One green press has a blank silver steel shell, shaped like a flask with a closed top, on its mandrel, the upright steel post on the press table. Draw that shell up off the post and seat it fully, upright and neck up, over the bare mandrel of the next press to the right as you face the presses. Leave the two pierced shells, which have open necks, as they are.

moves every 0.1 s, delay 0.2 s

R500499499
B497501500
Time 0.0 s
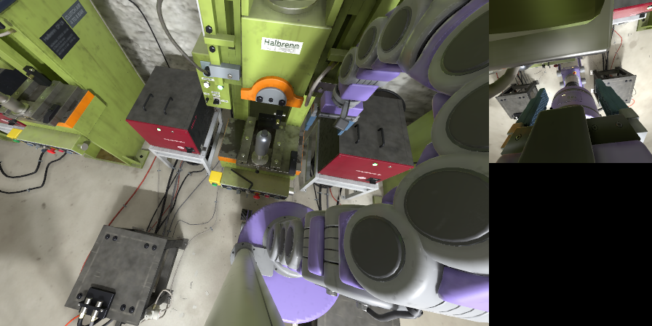C567 R563621333500600500599500484094e557525285 E510567

B489505500
B478509500
B467514500
B457518500
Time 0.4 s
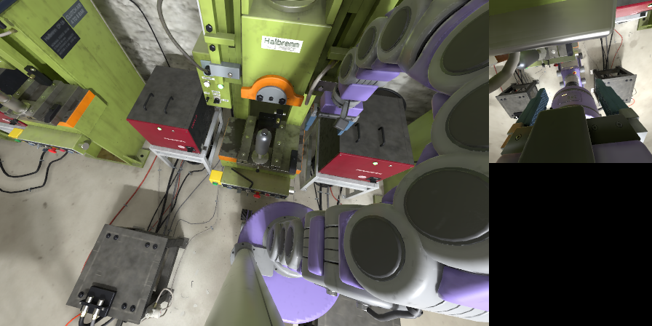C567 R562621332500600500599500484094e556525285 E510567

B450521500
B445523500
B441525500
B439525500
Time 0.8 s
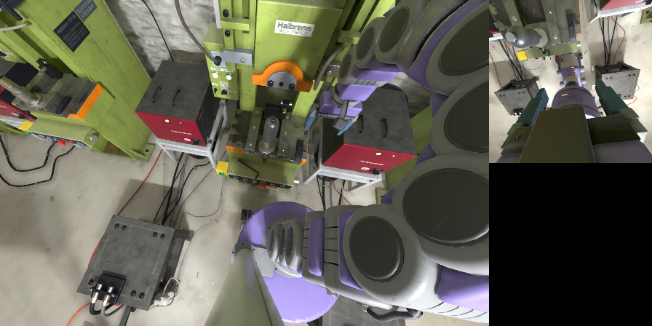C567 R562621333500600500599500484094e555525285 E510567

B440524500
B444523500
B449521500
B457518500
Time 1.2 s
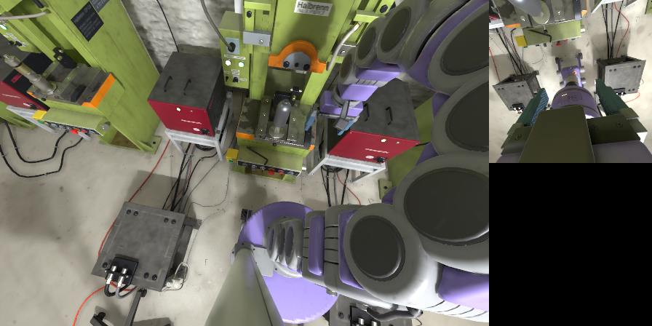C567 R563621333500600500599500484094e557525285 E510567

B465514500
B475510500
B487505500
hold
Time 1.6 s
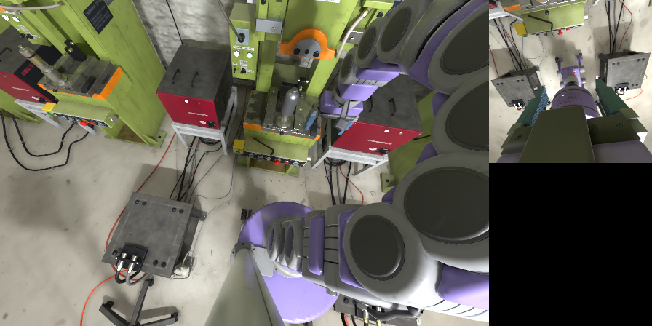C567 R563621333500600500599500484094e559525285 E510567

hold
hold
hold
hold
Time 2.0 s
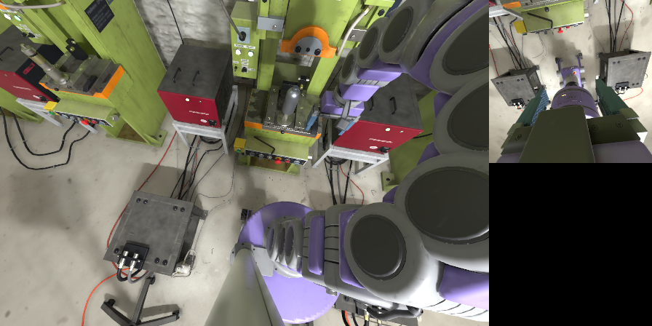C567 R563621333500600500599500484094e558525285 E510567

hold
hold
hold
R501511513508498500500
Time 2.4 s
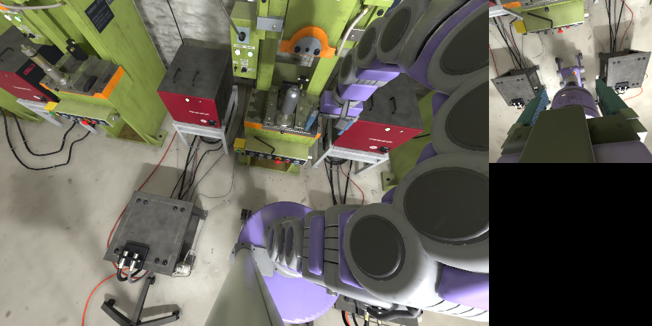C567 R563621333500600500599500484094e557525285 E510567

R501524528515495501500
R501529534518494501500
R502529534519494501500
R501528534520494501500
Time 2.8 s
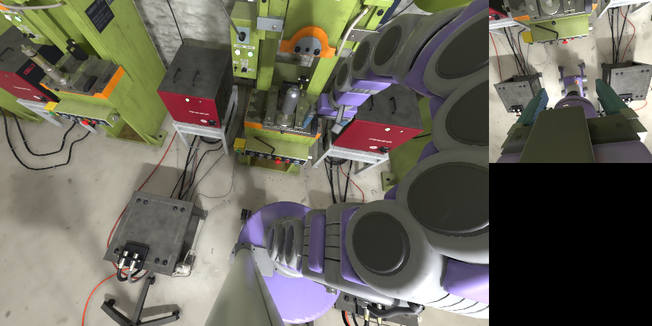C567 R563628341499599513599502489094e559528286 E510567

R501526533519495501500
R500526533519495501500
R501526534520494501500
R500526532520494501500
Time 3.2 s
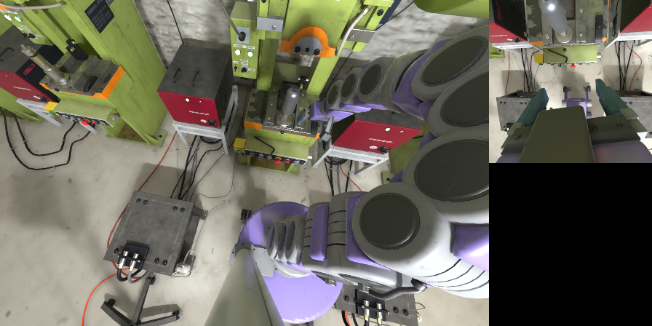C567 R563642358495591541600506499094e567540293 E510567

R500525532520494501500
R500525532520495501500
R499525532520495501500
R498526531520494500500
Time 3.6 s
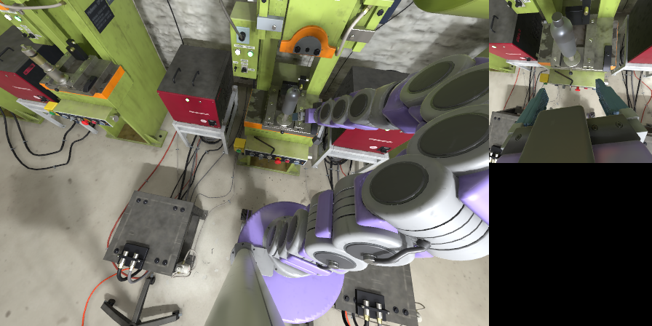C567 R563653371490579561599506509094e576551300 E510567

R498525531519494501500
R498525531519495501500
R497524529519495501500
R495520522516496501500
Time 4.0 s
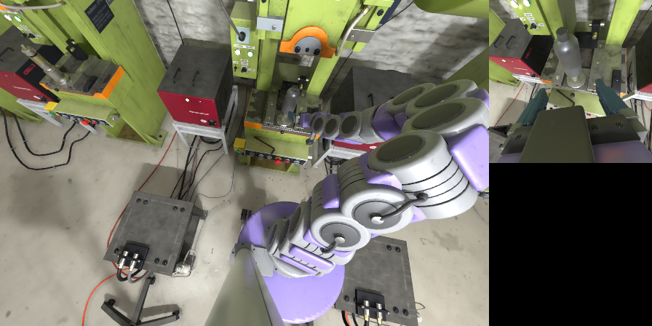C567 R563664385483560578598504519094e588572309 E510567

R496514515512497501500
R498505507
R499500502503500499500
hold
